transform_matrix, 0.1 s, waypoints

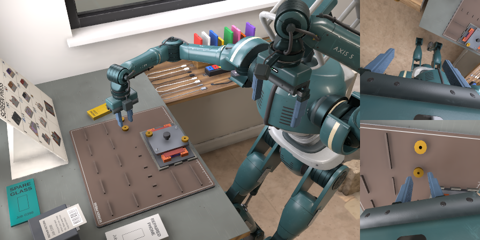R 473 -411 57, -1 0 -100, -99 -13 0, 34. L 348 176 436, 0 0 -100, 0 -100 0, 110. Base. Camera 879 600 936, -42 -65 -64, -83 55 -2
right matrix: 0.129 -0.992 -0.005 0.473 -0.992 -0.130 0.002 -0.411 -0.003 0.005 -1.000 0.057; gripper: 0.034
left matrix: 1.000 0.001 0.000 0.348 0.001 -1.000 -0.001 0.176 0.000 0.001 -1.000 0.436; gripper: 0.110
base: 0.000 0.000 0.000

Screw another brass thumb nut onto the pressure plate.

right matrix: 0.207 -0.978 0.002 0.476 -0.978 -0.207 -0.002 -0.413 0.003 -0.002 -1.000 0.045
left matrix: 1.000 0.001 0.000 0.348 0.001 -1.000 -0.001 0.177 0.000 0.001 -1.000 0.436
